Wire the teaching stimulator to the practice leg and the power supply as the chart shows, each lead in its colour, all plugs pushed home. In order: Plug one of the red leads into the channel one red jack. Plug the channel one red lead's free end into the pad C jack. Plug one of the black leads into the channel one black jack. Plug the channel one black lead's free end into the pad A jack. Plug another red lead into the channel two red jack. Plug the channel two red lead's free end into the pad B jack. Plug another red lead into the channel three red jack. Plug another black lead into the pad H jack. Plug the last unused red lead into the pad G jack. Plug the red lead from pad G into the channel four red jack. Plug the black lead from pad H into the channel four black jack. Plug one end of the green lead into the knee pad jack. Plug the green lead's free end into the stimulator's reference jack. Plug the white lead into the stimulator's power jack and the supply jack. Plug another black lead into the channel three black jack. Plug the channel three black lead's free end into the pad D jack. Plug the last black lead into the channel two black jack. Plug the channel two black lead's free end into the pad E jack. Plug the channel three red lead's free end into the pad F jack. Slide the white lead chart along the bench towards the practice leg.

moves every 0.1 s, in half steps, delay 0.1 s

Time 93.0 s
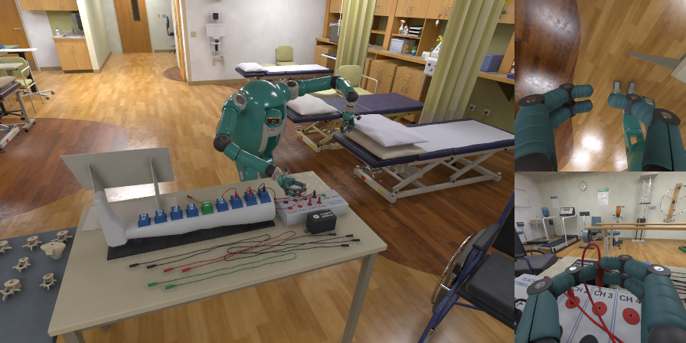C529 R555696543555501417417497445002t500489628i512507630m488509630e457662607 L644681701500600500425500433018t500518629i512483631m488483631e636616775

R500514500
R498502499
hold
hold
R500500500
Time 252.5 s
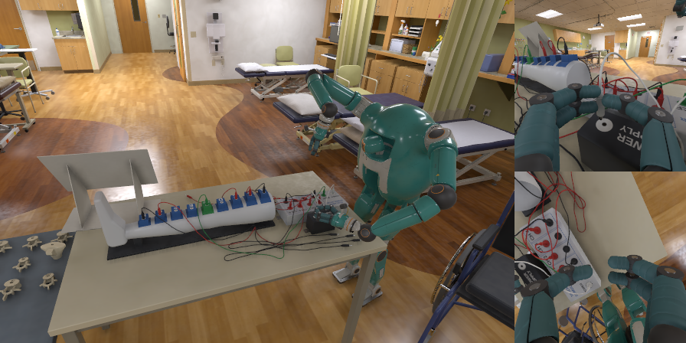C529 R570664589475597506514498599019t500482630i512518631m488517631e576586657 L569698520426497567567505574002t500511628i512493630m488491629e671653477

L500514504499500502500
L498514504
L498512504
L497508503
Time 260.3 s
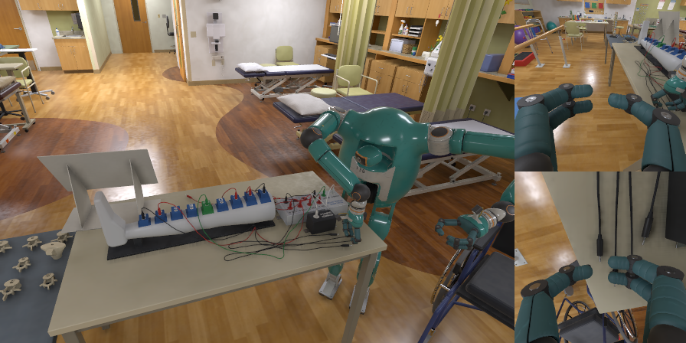C529 R601719491500600501487499599019t500482630i512518631m488517631e558625541 L653666437407528476475500597019t500519630i512483630m488483630e757613494

R500502500
hold
R499504502 L500500500
R488518501500504500500
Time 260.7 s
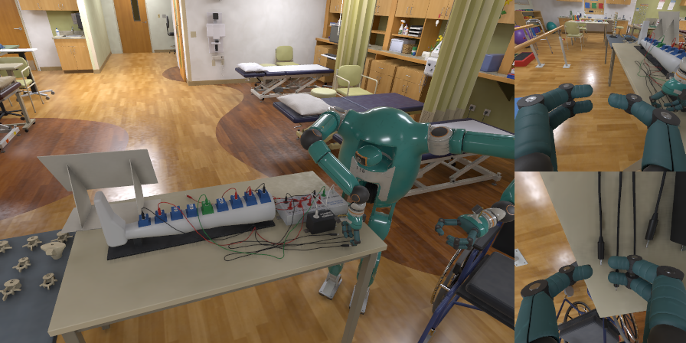C529 R601720491500600500487500599019t500482630i512518631m488517631e558626541 L653666437407528476475500597019t500519630i512483630m488483630e757613494

R478534501500506500500
R476538500498508499500
R477532499498508499500
R485524500
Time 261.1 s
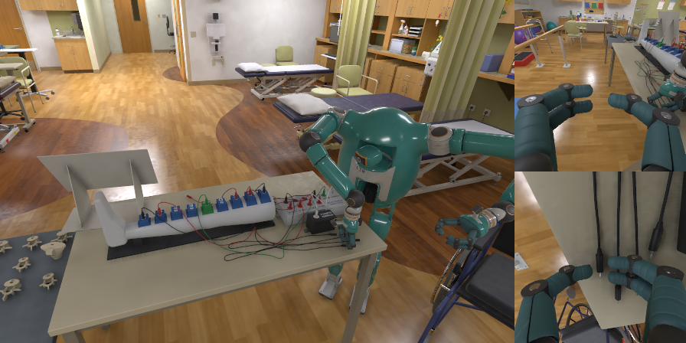C529 R597726491500600500491500600019t500482630i512518631m488517631e557630542 L653666438407528476475500597019t500519630i512483630m488483630e757613494

R494518499
R500510500
hold
hold
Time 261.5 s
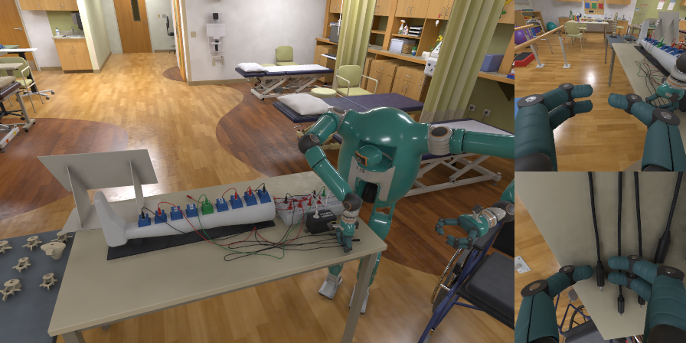C529 R595729491500600500493500600019t500482629i512518630m488517630e556632542 L653666438407528476475500597019t500519630i512483630m488483630e757613494

hold
Rt500503500i500496501m500496500
R499504502t500504500m500495500
R499502502
Rt500503500i500496500m500495500
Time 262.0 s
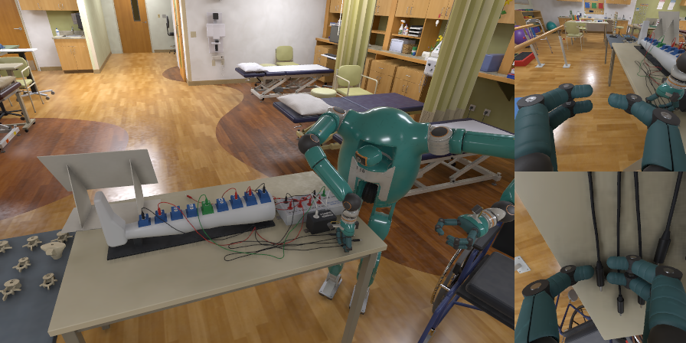C529 R595729491500600500493500600014t500484629i512516630m488515630e556632542 L653666438407528476475500597019t500519630i512483630m488483630e757613494

R499500497t500503500i500495500m500495500
Rt500503500m500495500
Rt500498500i500496500m500501500
Ri500498501m500501500
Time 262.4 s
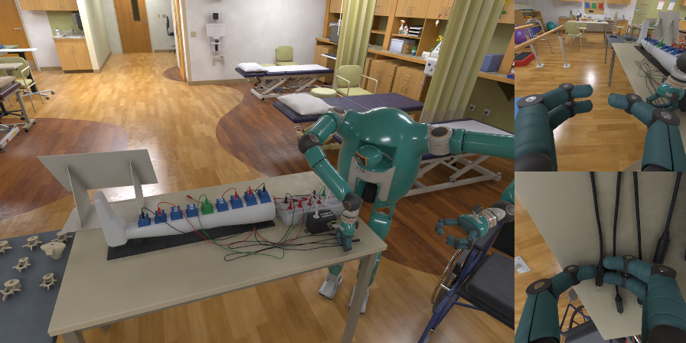C529 R595729491500600500493500600007t500487630i512511630m488511631e556632542 L653666438407528476475500597019t500519630i512483630m488483630e757613494

Rt500506496i500496498m500494497
Rt500514492i500491494m500488494
Rt500518488i500487491m500485491
Rt500517489
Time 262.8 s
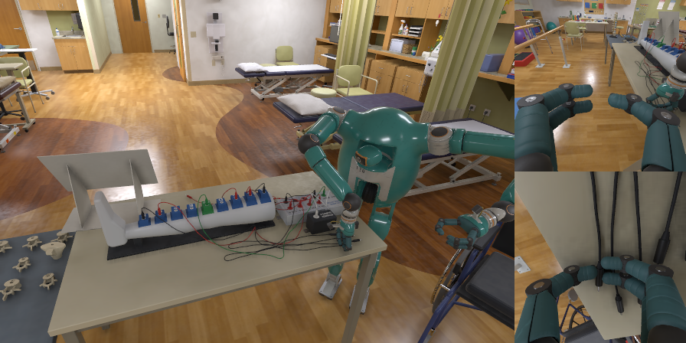C529 R595729491500600500493500600004t500488628i512509629m488509630e556632542 L653666438407528476475500597019t500519630i512483630m488483630e757613494

Rm500485492
Ri500487493
hold
R500496500t500517488
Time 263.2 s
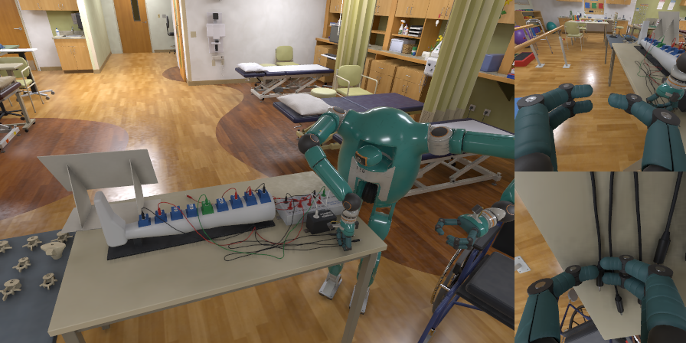C529 R595729491500600500492500600002t500489629i512508629m488509630e556632542 L653666438407528476475500597019t500519630i512483630m488483630e757613494

R497478501499498502500
R493454501501496503500
R480430500499488506500i500486492m500484491
R465416500499478513500
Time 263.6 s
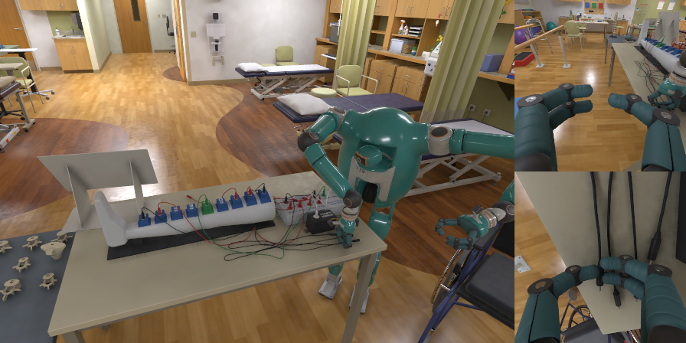C529 R594724491499600500491500600002t500489629i512508630m488509630e555628543 L653666437407528476475500597019t500519630i512483630m488483630e757613494

R445416500496468520500
R433426503496460524500
R428436506495454526500
R427442507493452525500
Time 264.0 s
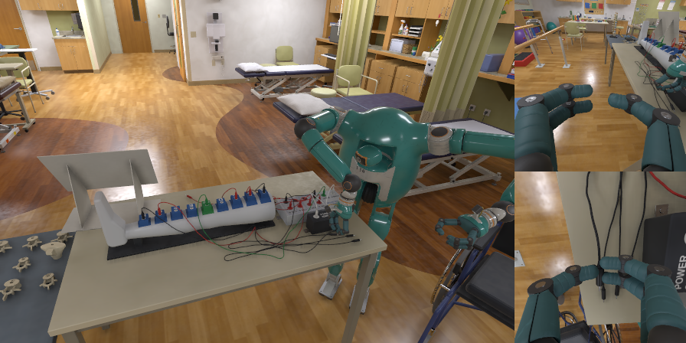C529 R583706492486599495468500595002t500489629i512508630m488509631e551614547 L653666437407528476475500597019t500519630i512483630m488483630e757613494

R430446511490450522500
R435446515488448519500e459448559
R439446519485448515500e453450573
R445446522482446512500e449462587
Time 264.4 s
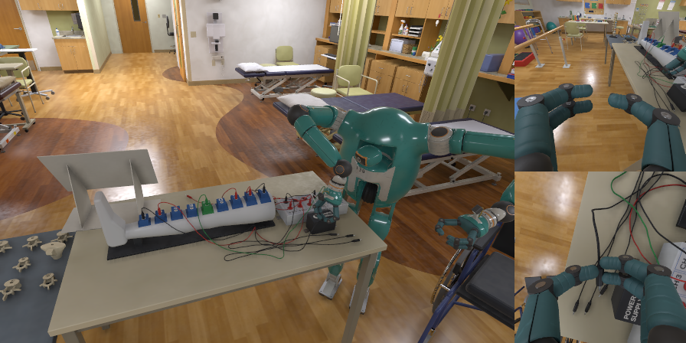C529 R566692494474594477431499573002t500489629i512508630m488509631e540600562 L653666437407528476475500597019t500519630i512483630m488483630e757613494

R448448523481446509500e445472600
R451450527480446506500e447480610
R455456533479446504500e450492620
R455454537472448503500e457498634
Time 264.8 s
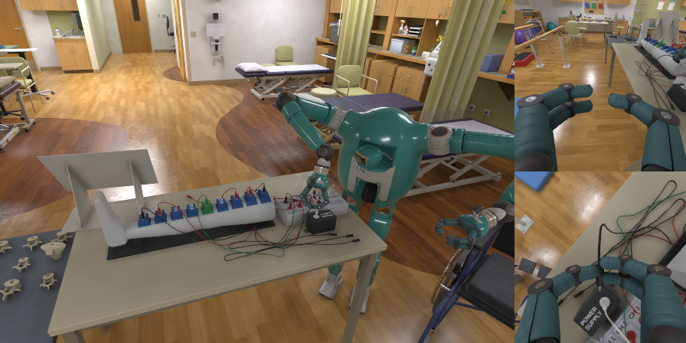C529 R556682498481588457410501544002t500489629i512508630m488509631e531596579 L653666438407528476475500597019t500519630i512483630m488483630e757613494

R459458548468450503500
R464462556464454502500
R469472565459460499500
R472480575453464497500
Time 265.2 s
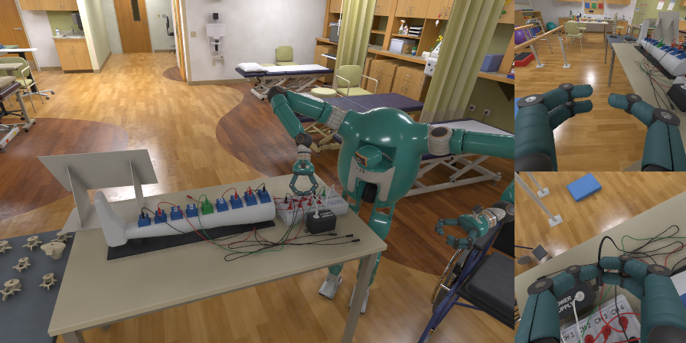C529 R548673508500575434400505506002t500489629i512508630m488509631e523598610 L653666438407528476475500597019t500519630i512483630m488483630e757613494

R478486580450470495500
R485492583447476492500
R492502584449482493500
R496510583450488494500
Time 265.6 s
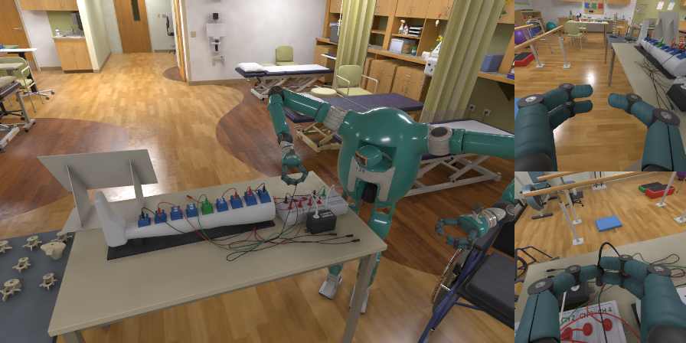C529 R543669525519546413402505481002t500489629i512508630m488509631e527605640 L653666438407528476475500597019t500519630i512483630m488483630e757613494

R501520583451496496500
R506536586451506498500
R515554574460522502500e471530467
R523570558475538507500e462560446
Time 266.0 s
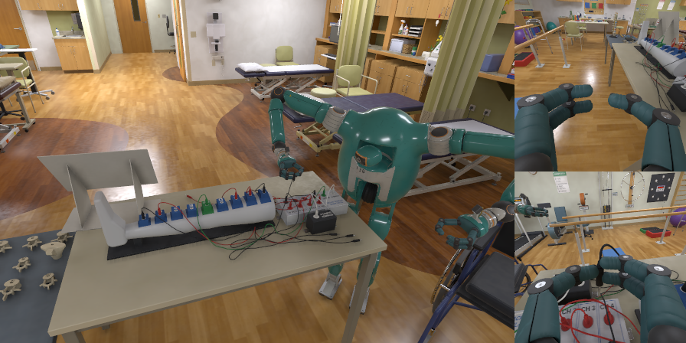C529 R544673543523512403403501477002t500489629i512508630m488509631e529608648 L653666438407528476475500597019t500519630i512483630m488483630e757613494

R529598550483548508500e452598429 Le500498500
R525614544492548509500
R516590522495532507500
R509570508497514501500
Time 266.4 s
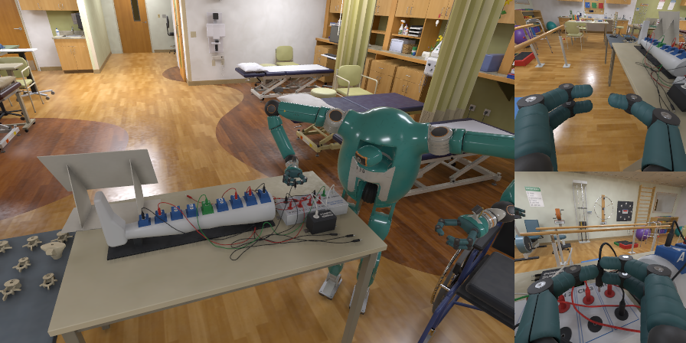C529 R548690554495500400400494505002t500489629i512508630m488509631e521626635 L653666437407528476475500597019t500519630i512483630m488483630e757612494

R505544502500504500500
hold
hold
R500500500
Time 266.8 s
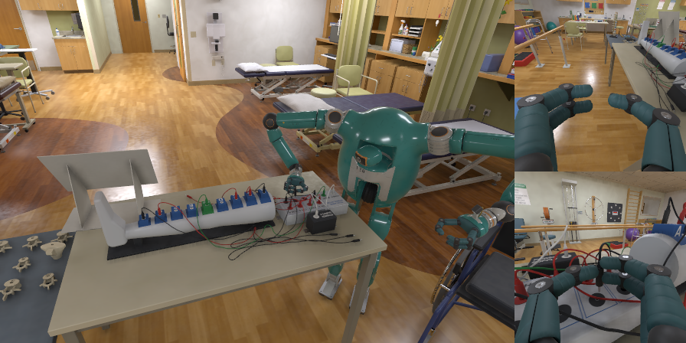C529 R549701555489498401401493511002t500489629i512508630m488509631e520638629 L653666438407528476475500597019t500519630i512483630m488483630e757612494

hold
hold
R499500508
R496500518503500499500
R497508516
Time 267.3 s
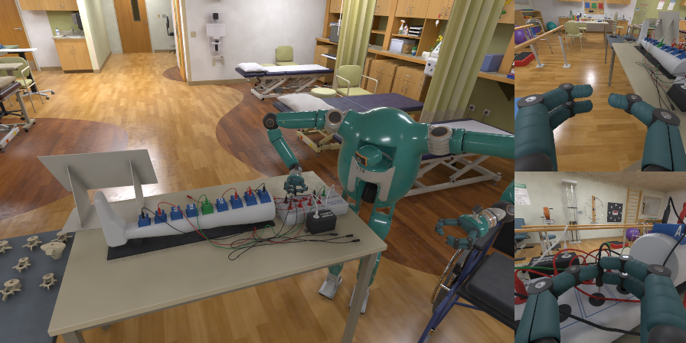C529 R549701555489498401401493511002t500489629i512508630m488509631e520638630 L653666437407528476475500597019t500519630i512483630m488483630e757612494

R499518506e503514508
R500518500
R498512499
R499506493
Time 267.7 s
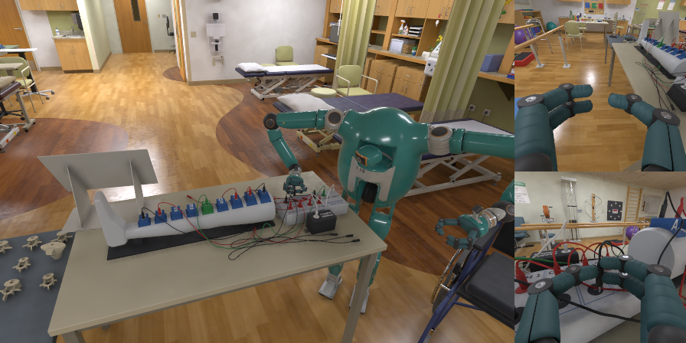C529 R549703558489500401401494511002t500489629i512508630m488509631e521639631 L653666438407528476475500597019t500519630i512483630m488483630e757612494

R497502486
R497500481
R498500480
R498500480
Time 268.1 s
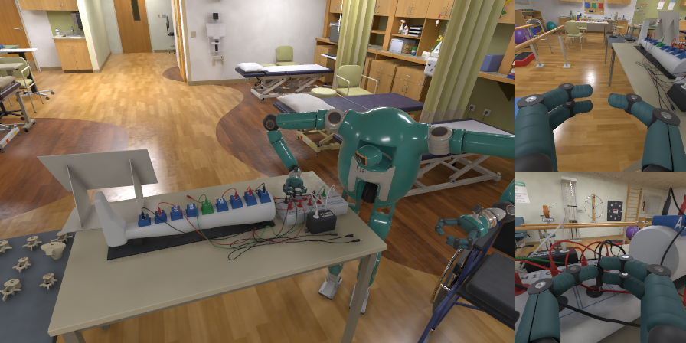C529 R548704555489500401401494511002t500489629i512508630m488509631e520640630 L653666437407528476475500597019t500519630i512483630m488483630e757612494

R497500481
R499494488
R500488496
R508486512
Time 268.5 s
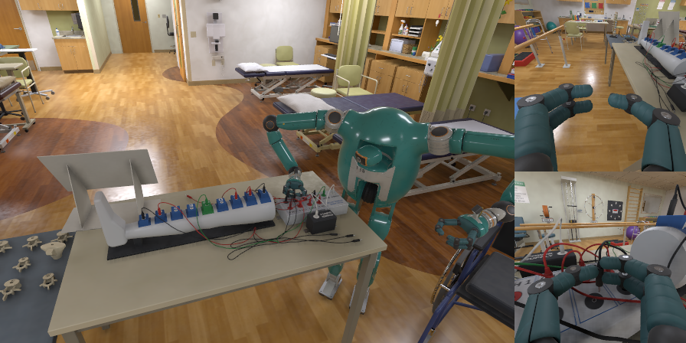C529 R548703551489500401401494511002t500489629i512508630m488509631e520640629 L653666437407528476475500597019t500519630i512483630m488483630e757612494

R515486526
R512490523
R505494509
hold
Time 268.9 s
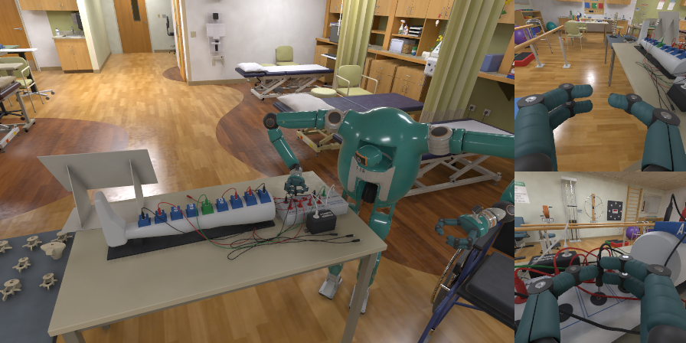C529 R550701555489500401401494511002t500489629i512508630m488509631e521638632 L653666438407528476475500597019t500519630i512483630m488483630e757612494

R500500500
hold
hold
R506506507496500500500
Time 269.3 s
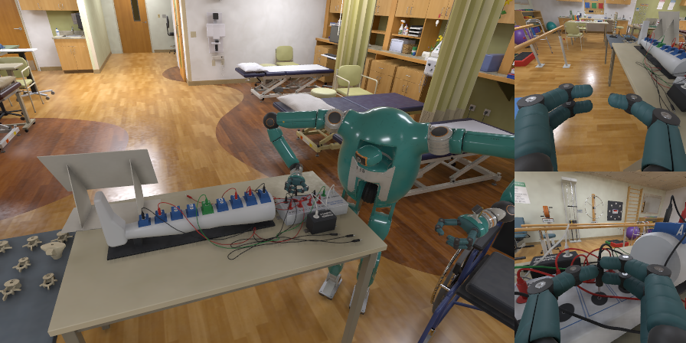C529 R550701555489500401401494511002t500489629i512508630m488509631e521638632 L653666438407528476475500597019t500519630i512483630m488483630e757612494

R512512512493500501500
R509514508495500502500
R503514503
R500512500
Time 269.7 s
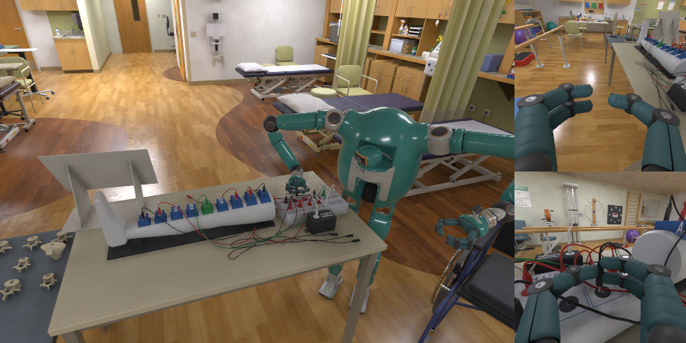C529 R552703557489496401401493511002t500489629i512508630m488509631e521642631 L653666438407528476475500597019t500519630i512483630m488483630e757612494

R501508498
R499502493
R497500486e497500486
R497500481
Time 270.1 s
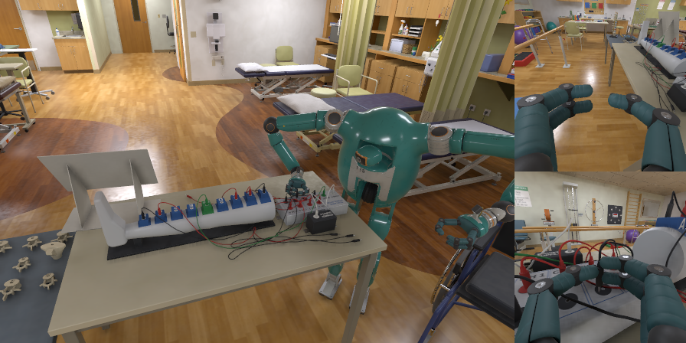C529 R552704556489496401401493511002t500489629i512508630m488509631e521644630 L653666438407528476475500597019t500519630i512483630m488483630e757612494

R495500481
R495500481
R495500481
R495500481
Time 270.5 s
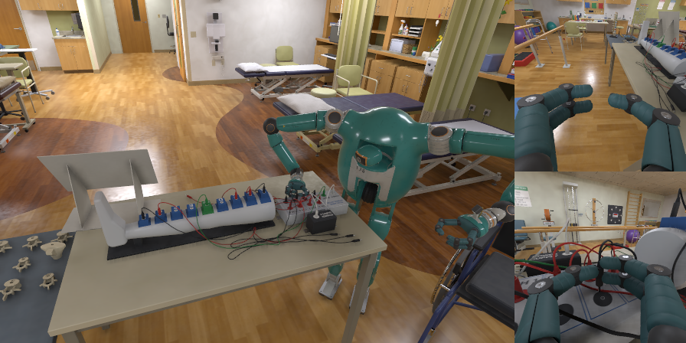C529 R551704551489496401401493511002t500489629i512508630m488509631e521644627 L653666437407528476475500597019t500519630i512483630m488483630e757612494

R495500481
R497500488
R500500496
hold
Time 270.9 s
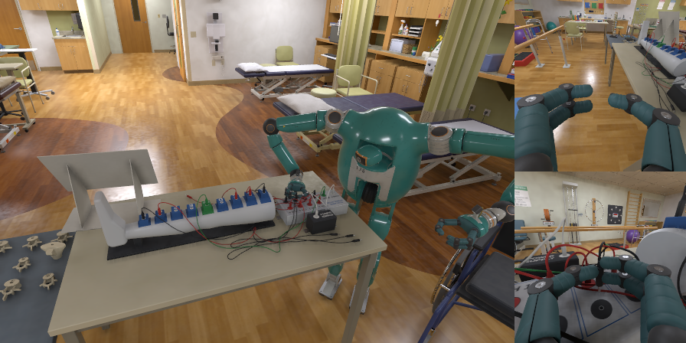C529 R550704548489496401401493511002t500489629i512508630m488509631e520644626 L653666437407528476475500597019t500519630i512483630m488483630e757612494

hold
R500496511
R500490524
R501486533
R500486535
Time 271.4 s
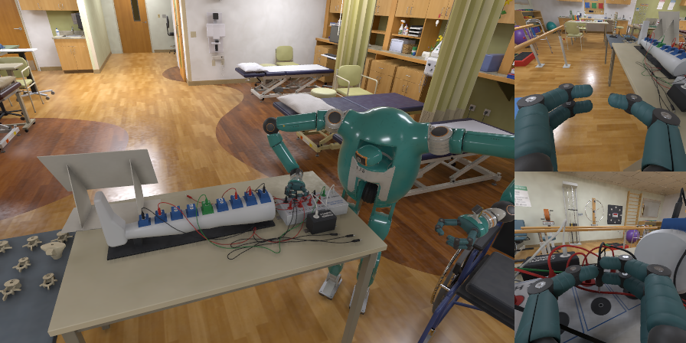C529 R550703551489496401401493511002t500489629i512508630m488509631e520643627 L653666437407528476475500597019t500519630i512483630m488483630e757612494

R500492524
R500496509498498499500
hold
hold
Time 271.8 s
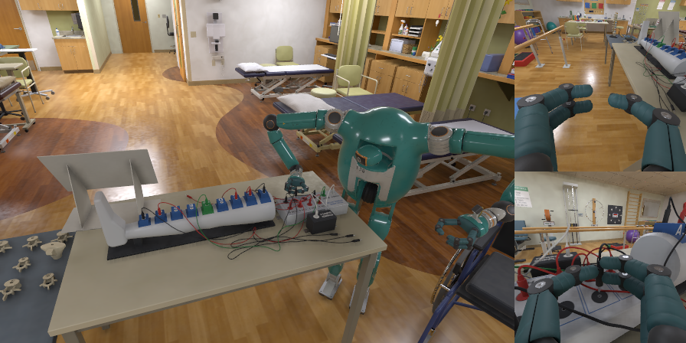C529 R550701556489496401401493511002t500489629i512508630m488509631e521640631 L653666438407528476475500597019t500519630i512483630m488483630e757612494

R499506497
R500510496
R500510496
R499510497
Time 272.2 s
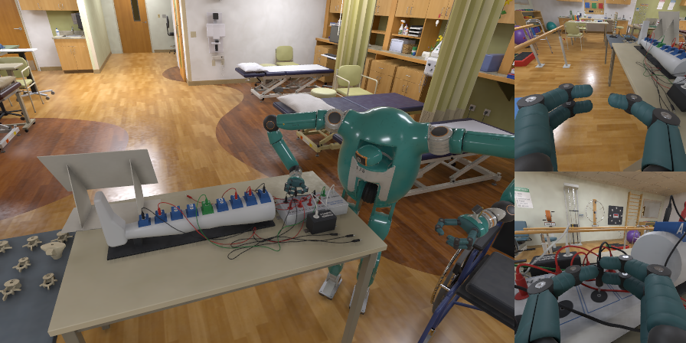C529 R550703555490495401401493511002t500489629i512508630m488509631e521641630 L653666438407528476475500597019t500519630i512483630m488483630e757612494

R499510497
R499508497
R500506496
R501508498
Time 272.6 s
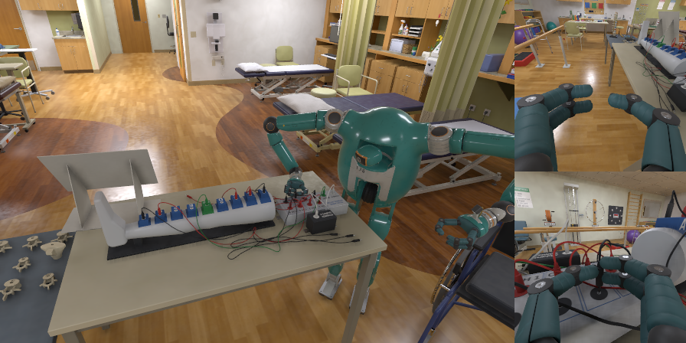C529 R550704555490495401401493511002t500489629i512508630m488509631e521643629 L653666438407528476475500597019t500519630i512483630m488483630e757612494

R500510500
R499510502
R500506500
Re498504490
